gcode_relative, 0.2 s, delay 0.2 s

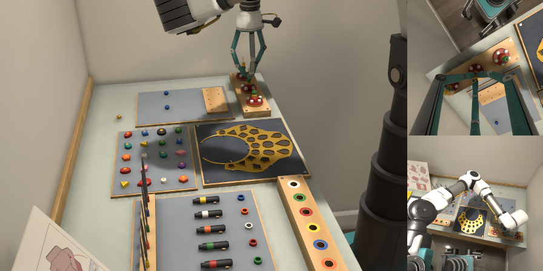R -429 -259 77, 0 0 -100, 35 -94 0, 7, tips 0 -8 198, 9 6 199, -9 6 199. Base. Camera 787 -716 658, -83 21 -53, 27 96 -4

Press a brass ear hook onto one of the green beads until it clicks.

G91 G1 X0.0 Y0.0 Z0.0 A0.0 B0.0 C0.0 S9.2
M100 (thumb) 0.0 -2.5 0.5
M100 (index) 5.4 3.1 1.6
M100 (middle) -6.0 3.1 1.7
